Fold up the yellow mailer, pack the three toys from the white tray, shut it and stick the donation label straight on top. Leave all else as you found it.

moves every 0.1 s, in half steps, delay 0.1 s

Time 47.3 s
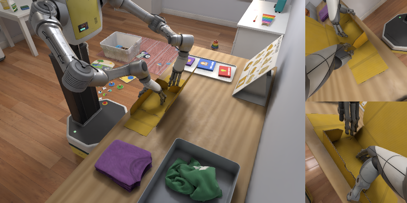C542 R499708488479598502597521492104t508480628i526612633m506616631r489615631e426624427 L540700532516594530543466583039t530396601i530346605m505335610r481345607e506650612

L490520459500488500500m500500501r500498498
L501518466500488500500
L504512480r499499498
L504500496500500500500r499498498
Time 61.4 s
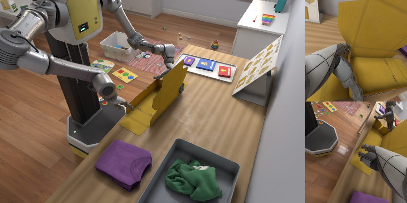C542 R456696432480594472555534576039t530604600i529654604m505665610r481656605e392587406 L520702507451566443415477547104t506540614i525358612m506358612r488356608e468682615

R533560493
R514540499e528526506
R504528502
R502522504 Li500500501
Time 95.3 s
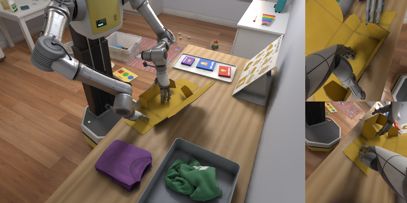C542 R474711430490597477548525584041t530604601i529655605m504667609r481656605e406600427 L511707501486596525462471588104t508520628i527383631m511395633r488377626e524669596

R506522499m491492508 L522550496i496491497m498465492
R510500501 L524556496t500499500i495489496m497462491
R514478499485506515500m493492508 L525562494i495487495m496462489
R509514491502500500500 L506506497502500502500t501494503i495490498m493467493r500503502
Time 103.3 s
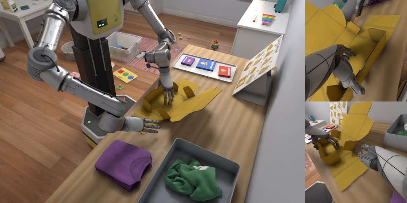C542 R481700434492572569598518494040t530604601i529655604m505666610r481657605e394611427 L515708496488598518462478590104t509511630i525386632m506375628r488384629e523669596

R496504502e494512501 Lt499499500
Re502506500 Lt499499500
Lt499499500
Lt499500500
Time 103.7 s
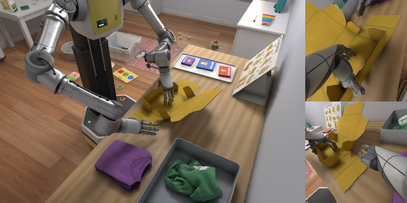C542 R480701434497568573597519487040t530604601i529655604m505666610r481657605e391614427 L515708496488598518462478590104t509511630i525386632m506375628r488384629e524669596

Rt499498503i500499501 Lt499500500
Rt494475522i499497503m500498501r500499500 Lt499500500
Rt486432535i497493505m501491503r502497502 Lt499499500
Rt480391525i497493505m501483503r505492503 Lt499499500
Rt481382495i497491504m501485499r506492501 Lt499499500
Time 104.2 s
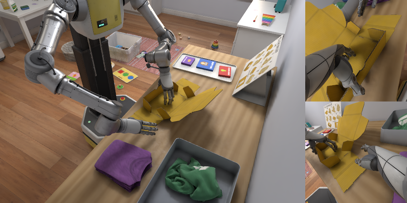C542 R480701434497568573597519487073t521566629i527650609m505659614r482654607e391614427 L515708496488598518462478590104t509511630i525386632m506375628r488384629e524669596

Rt488416481m501487498r505492500 Lt499499500
Rt495457480i499496501 Lt499500500
Rr501497500 Lt499500500
Lt499500500
Rt500496495 Lt499499500
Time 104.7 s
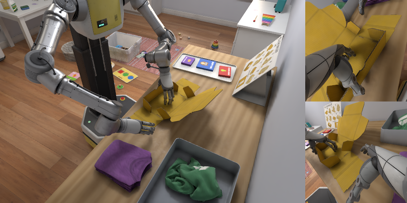C542 R480701434497568573597519487104t506461615i525642612m507643613r488644608e391614427 L515708496488598518462478590104t509511630i525386632m506375628r488384629e524669596

Rt500499499 Lt499499500
R508502505500502498500 Lt499499500
R533512517503508492500e503536508 Lt499500500
R556522529507514489500e509556515 Lt499500500
R565526534509518485500 Lt499500500
R567526534508520483500 Lt499499500
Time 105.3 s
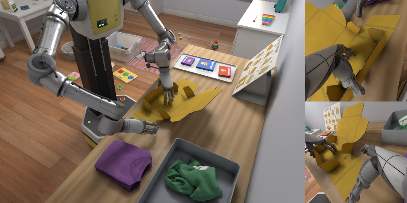C542 R488704438505565576597514481104t506461615i525642612m507643613r488644608e393622430 L515708496488598518462478590104t509511630i525386632m506375628r488384629e524669596

R565526536507518485500e516562524 Lt499499500
R561524536505516486500e518558524 Lt499499500
R551516537505514490500 Lt499499500
R541508538503510494500 Lt499500500
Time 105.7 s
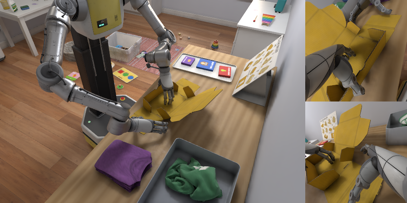C542 R500708444519560577596506472104t506461615i525642612m507643613r488644608e395631433 L515708496488598518462478590104t509511630i525386632m506375628r488384629e524669596

R533504539 Lt499500500
R525500538498502500500 Lt499500500
R511494539500504504500 Lt499499500
R497490538499504510500 Lt499499500
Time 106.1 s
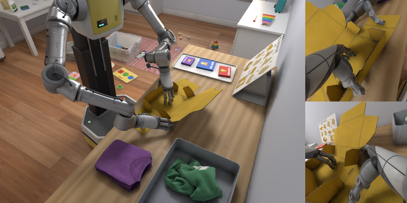C542 R507709453524559577594504467104t506461615i524642612m507643613r488644608e398632434 L515708496488598518462478590104t509511630i525386632m506375628r488384629e524669596

R487484535497502514500 Lt499499500
R483480533497500516500 Lt499499500
R481478532496500518500i502500501 Lt499500500
R483476535496502522500 Lt499500500
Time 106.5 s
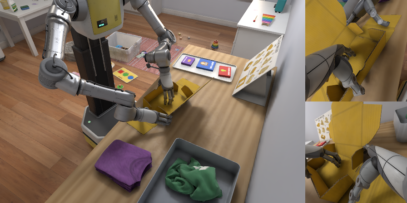C542 R504707459521562576593512465104t506461615i523644610m507643613r488644608e400622430 L515708496488598518462478590104t509511630i525386632m506375628r488384629e524669596

R493474534502510526500i504497503 Lt499500500i500499500
R505476533504518526500 Lt499499500
R512482527502520518500i505495505 Lt499499500
R514488523501518510500i505494505 Lt499499500
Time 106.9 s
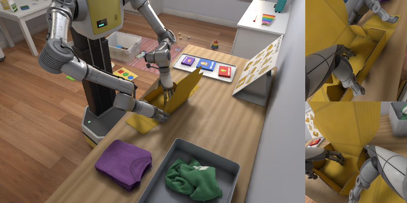C542 R502702465520563575584529453104t506461615i522646609m507643612r488644608e418595429 L515708496488598518462478590104t509511630i525386633m506376628r488384629e524669596

R514492521499518506500i505493505m500499500 Lt499499500
R512494521500518504500i505493505 Lt499500500
R514498521496516500500i505494504 Lt499500500
R512502521492514495500i505494504 Lt499500500
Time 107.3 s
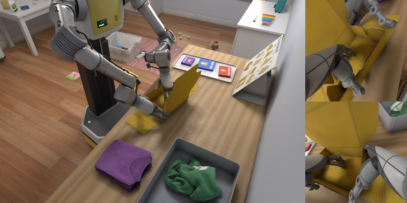C542 R504701467529563572574533442104t506461615i524643611m507644612r488644608e426589432 L515708496488598518462478590104t509511630i525386633m506376628r488384629e524669596

R507504517491506493500 Lt499499500
R503506512491498493500i505495504m499498501 Lt499499500
R501508510489496491500 Lt499499500
R501506510489496491500i505495504 Lt499499500
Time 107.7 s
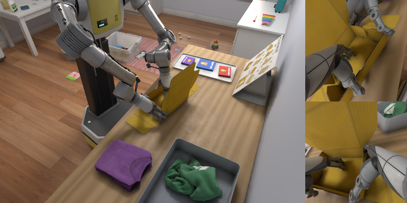C542 R505702469538564566570526434104t506461615i524642611m507643612r488644608e430589434 L515708496488598518462479590104t509511631i525386633m506376628r488384629e523669596

R503504510 Lt499500500
Ri506496503 Lt499500500
Rm500498501 Lt499500500
Ri507496503 Lt499499500
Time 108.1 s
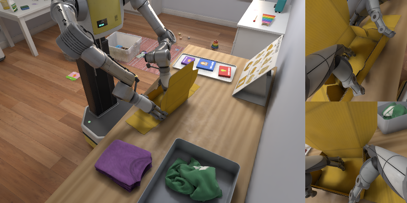C542 R505702469539565565570525433104t506460614i524642612m506643612r488644608e430589434 L515708496488598518462479590104t509511631i525386633m506375628r488384629e523669596

Ri504494507m500495508 Lt499499500r500501501
Ri505494507m499495508 Lt499499500
Lt499499500
Rm499498503 Lt499500500
Rt500501501m499498501 Lt499500500
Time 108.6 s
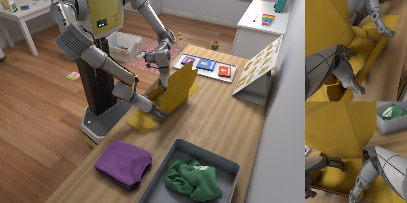C542 R505702468540565564570524432104t506460614i524642615m506642618r488644608e430589434 L515708496488598518462479590104t509511631i525386633m506375628r489384630e523669596

Rm499499501 Lt499500500
Lt499499500
Lt499499500
Lt499499500
Lt499500500
Lt499500500
Lt499500500
Lt499499500
R505506510 Lt499499500
Lt499499500
R503506510496494496500 L499516508t499500500
R503506508 L497498510t499500500
R501506508 L497476512t499500500
R501506506494496497500 L501446514510502503500t499499500
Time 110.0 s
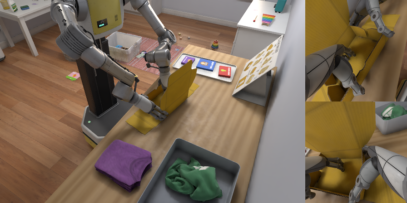C542 R505702469540565565570524433104t506460614i527640616m506642619r488644608e430589434 L515708497488597521462476589104t509511631i525385632m506377629r489385630e524669596

R499506506m500498502 L508422519508506501500t499506498i500495498m500502502r500498499
Ri501497503 L514406527508510501500t499506499i500496499r500495497
Ri502496504 L523404536508514499500t499505499i500497499
Rm499498503 L538418550506522499500
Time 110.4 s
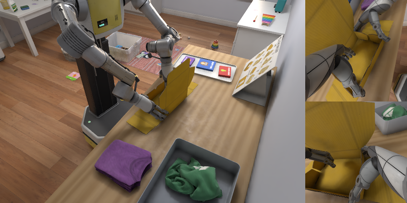C542 R505702469539566564570524433104t506460614i529638618m506640620r488644608e431588434 L518689503489596526468472590104t508517629i525381631m506380631r488381628e531662595

Ri501495504m499497504 L545442556504528500500
Rt501502502 L545466554502528502500
L542482548500526502500
L538490544500524500500
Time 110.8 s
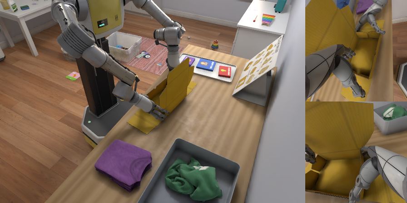C542 R505702469539566564570523433104t506460614i531637620m505639623r488644608e431588434 L526681512494596528484471594104t508516629i525381631m506380631r488380627e538656602

L536492543500524500500
L536492543500522500500
L538492542498522502500
L538494542498522502500
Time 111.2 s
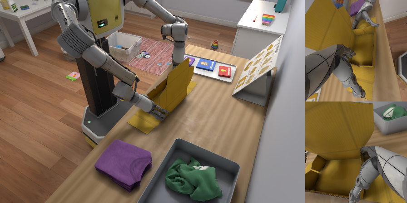C542 R505702469539566564570523433104t506460614i531637620m505639623r488644608e431588434 L535680522500596528502472596104t508516629i525381631m506380631r488380627e543650615

L540496544500524500500
L553500555502530498500
L567506564506534499500
L573516565508532499500
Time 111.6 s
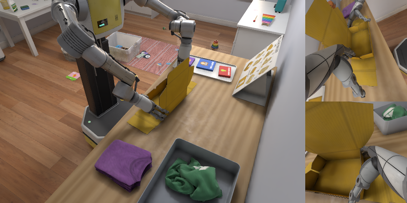C542 R505702469539566564570523433104t506460614i531637620m505639623r488644608e431588434 L546680533506596529523471593104t508516629i525381631m506380631r488380627e546644627

L571522560510530497500
L569524556510528495500
L569524556512528495500
L569526558512528495500
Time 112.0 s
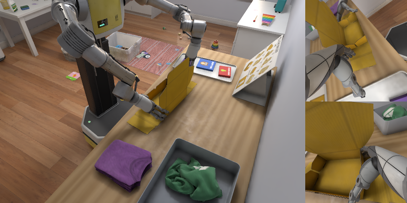C542 R505702469539566564570523433104t506460614i531637620m505639623r488644608e431588434 L560684545514593533539464585104t508516629i525381631m506380631r488380627e548639632

L569526556510530495500
L569526556510530495500
L560520549510526495500
L534510529
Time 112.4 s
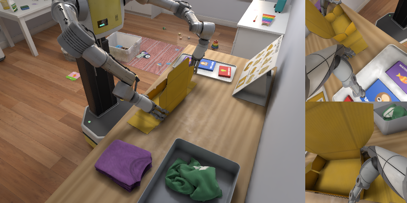C542 R505702469539566564570523433104t506460614i531637620m505639623r488644608e431588434 L577690558525590536556456570104t508516629i525381631m506380631r488380627e550633636

L509502511
hold
hold
hold
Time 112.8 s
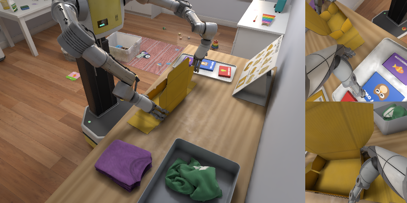C542 R505702469539566564570523433104t506460614i531637620m505639623r488644608e431588434 L578691559526589537557455569104t508516629i525381631m506380631r488380627e550632637

hold
L496498498
L494498497
hold
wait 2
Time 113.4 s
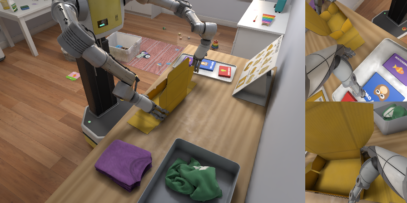C542 R505702469539566564570524433104t506460614i531637620m505639623r488644608e431588434 L578691559526589537557455569104t508516630i525381631m506380631r488380627e550632637

Lt500499500i500499500
Lt502486505i501491496m500496500r500499500
Lt508449508i502484491m500482497r499491497
Lt514415496i503472481m499471492r496478490
Lt519398471i503473478m499463482r494472485
Lt515425465m499477486r494475483
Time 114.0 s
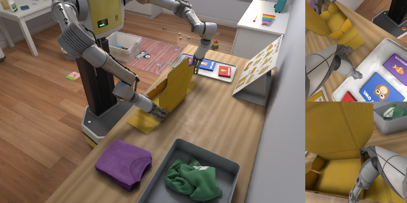C542 R505702469539566564570524433104t506460614i531637620m505639623r488644608e431588434 L578691559526589537557455569070t521438631i528353614m506351623r485359619e550632637

Lt509461475m499487490r496487489
Li501497497m499494494r498493492
Lt502494494
L497504506500500498500m500497497
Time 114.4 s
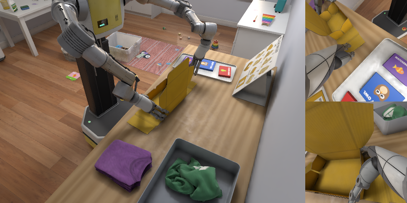C542 R505702469539566564570524433104t506460614i531637620m505639623r488644608e431588434 L578691559526589537557455569042t530399605i529345605m504336612r481345606e550632637

L494524526500498496500
L488542543500496496500i500499499
L488548545500496496500
L491542533500496496500i499500500
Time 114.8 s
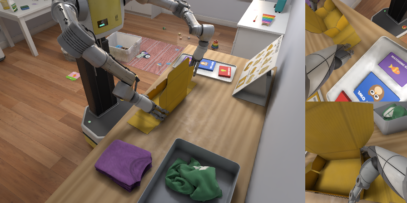C542 R505702469539566564570524433104t506460614i531637620m505639623r488644608e431588434 L576698566527589538554454570040t530395601i529344604m505335610r481344605e547634643

L494532518
L497524506500500498500
L496522500
L494518497
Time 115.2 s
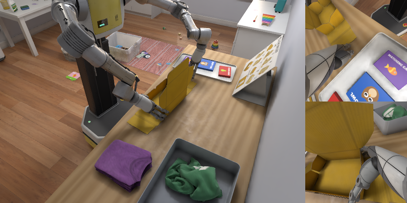C542 R505702469539566564570523433104t506460614i531637620m505639623r488644608e431588434 L576704568528588538553453570040t530395601i528345605m505335610r481344605e545636645

L491510491
L487508487
L487504485
L489502487502500500500m500499500
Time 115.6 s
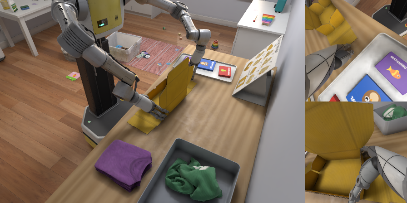C542 R505702469539566564570523433104t506460614i531637620m505639623r488644608e431588434 L574705566527589536553455572039t530395601i528345605m505335611r481344605e545638644

L491498493498500504500
L494496497491500507500
L498490500487500509500m499492491
L496486498483500513500m500492491
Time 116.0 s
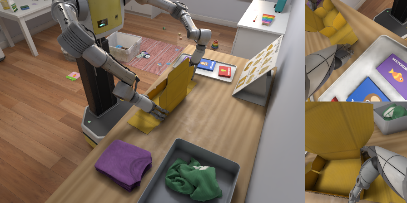C542 R505702469539566564570524433104t506460614i531637620m505639623r488644608e431588434 L574705566523592531555461574037t530395601i528345605m505340617r481344605e544638645

L491486493478502518500m500492490
L485488485474502520500m501492489
L480490476478500516500m501490487
L471488469487500511500m501488486
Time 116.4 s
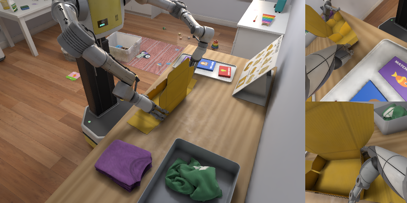C542 R505702469539566564570524433104t506460614i530637620m505639623r488644608e431588434 L572703564513598517558479579036t530395601i528345605m504342618r481344605e543637649

L462478458498502502500m501488487
L454468456504502496500m502490488r500501502
L454460456508502495500m502491489r500502503
L456454458508500497500m503492490r500503505
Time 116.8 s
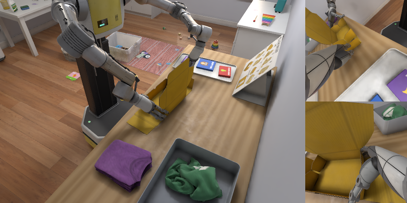C542 R505702469539566564570524433104t506460614i530637620m505639623r488644608e430588434 L565698556511598514558482579040t530395601i528345605m504333608r481341601e543638647

L456454458m502495493r500502503
L454462456m501497496
L452472454498502502500m500501500r500502502
L452482454496502504500m499504505r500500499
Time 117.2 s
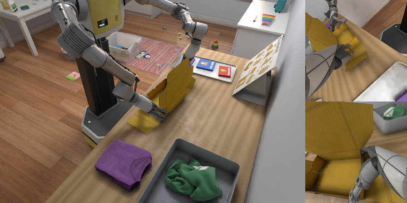C542 R505702469539566564570524433104t506460614i530637620m505639623r488644608e431588434 L555689546512598517558479578042t530395601i528345605m506329603r481344606e546639640

L452494454493500505500m499505506r500500499
L456504454489500507500m499503503
L465512463489500509500m499501500
L472518473489500509500m500501500
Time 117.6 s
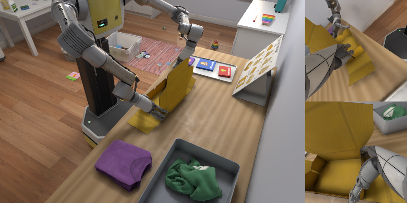C542 R505702469539566564570524433104t506460614i530637620m505639623r488644608e431588434 L547689537509599511559486579038t530395601i528345605m505337614r481344605e545642635

L476522478489500507500m500501500
L480518480490500505500m500496495
L487510487494500503500m500494493
hold
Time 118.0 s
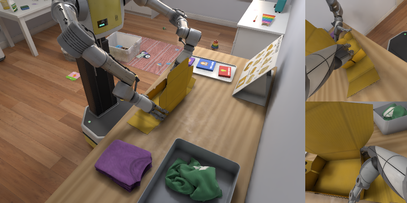C542 R505702469539566564570524433104t506460614i530637620m505639623r488644608e431588434 L542693532504600505560494580037t530395601i528345605m505340617r481344605e543647633

hold
hold
Lm500501500
hold
Lm500501500
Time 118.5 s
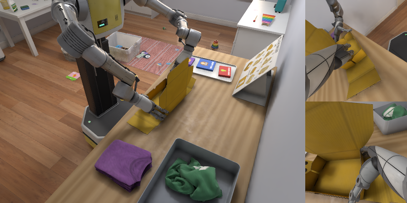C542 R505702469539566564570524433104t506460614i530637620m505639623r488644608e431588434 L542693532503600504560494580038t530395601i528345605m505338614r481344605e542648633

L500500502m500494493
hold
hold
L525480532507500495500
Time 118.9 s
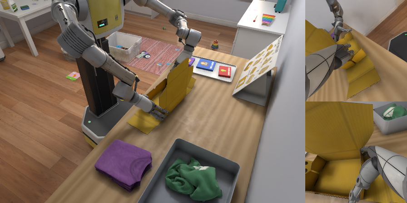C542 R505702469539566564570524433104t506460614i530637620m505639623r488644608e431588434 L542694532503600504560494580038t530395601i528345605m505338615r481344605e542648633

L550462565513498491500m500501500
L565460580515498489500e516450544
L567472580515498489500
L571486581513500491500m500494493
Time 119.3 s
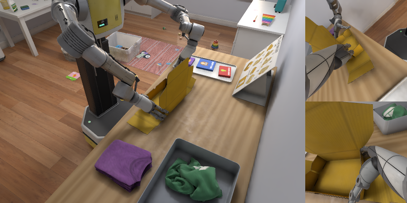C542 R505702469539566564570524433104t506460614i530637620m505639624r488644608e431588434 L553687545510599512558484580037t530395601i528345605m505341618r481344605e545638642

L575502581511500493500
L572522577508500495500
L560538568506500497500
L542562550m500501500
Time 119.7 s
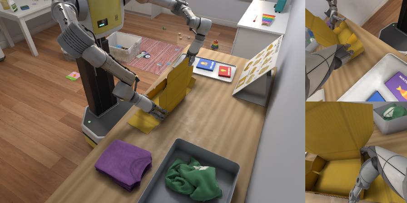C542 R505702469539566564570524433104t506460614i530637620m505639624r488644608e431588434 L566688560514597518558477578038t530395601i528345605m505337614r481344605e545633649

L525578532500500500500
L507578511496500502500
L493566493494500503500m500495493
L480554478492500505500
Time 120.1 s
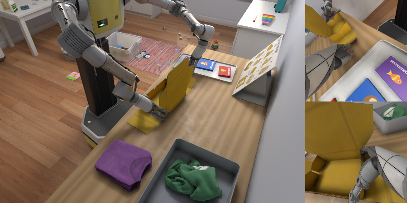C542 R505702469539566564570524433104t506460614i530637620m505639624r488644608e431588434 L573705567512598517558479579036t530395601i528345605m505341618r481344605e541639651

L477540470490500505500
L475528468490500505500
L475520470489500507500
L476516472489500507500
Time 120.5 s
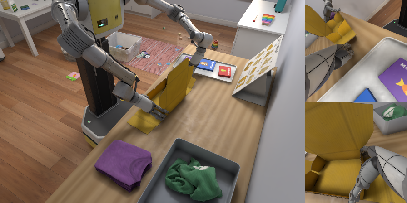C542 R505702469539566564570524433104t506460614i530637620m505639624r488644608e431588434 L569713561508599512559486580038t530395601i528345605m505338615r481344605e539644648

L476512472489500507500m500496495r500501501
L478506472493500505500m500496494
L476502472494500503500m500496494r500501501
L475500470494500503500m500500499r500499499
